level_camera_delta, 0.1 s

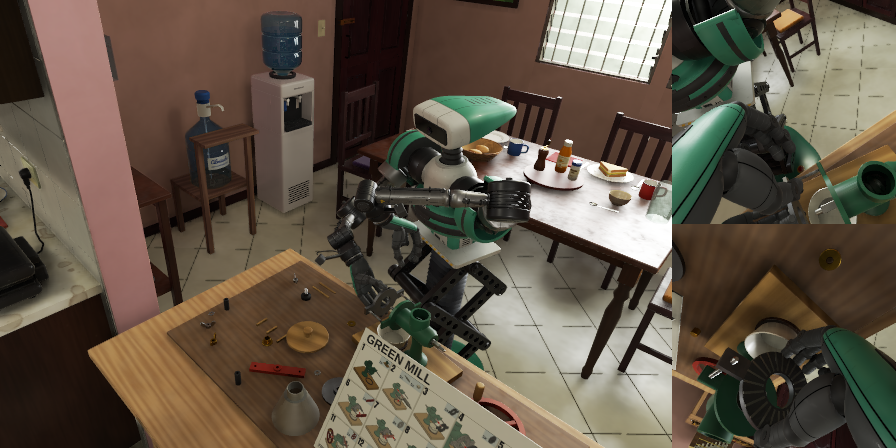R 163 884 1045, 66 0 -75, 2 100 2, 81, tips 15 -1 125, 23 95 125, 3 96 126, -12 91 122, -27 91 108. L 216 731 1029, 15 96 -25, -81 -2 -59, 26, tips 15 -26 125, 24 -67 125, 6 -67 125, -10 -40 66, -21 -39 59. Base. Camera 1026, 2 52 85, 100 -4 0

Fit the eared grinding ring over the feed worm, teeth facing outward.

R512499483500500500485t501518501i499481500m501498501r500500500l500502499 L500500500500500500499t500500500i500500500m500500500r500500500l500500500 B500500500
